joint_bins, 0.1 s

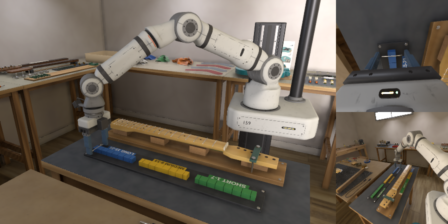R joints 50 60 64 0 55 -132, 508 -532 27, 1 -1 -100, -99 14 -1, 69. Torso joints 542. Base. Camera 1168 -18 456, -88 -32 -35, -35 94 0

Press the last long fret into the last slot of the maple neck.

128 128 128 128 128 128 161 128 128 128 128
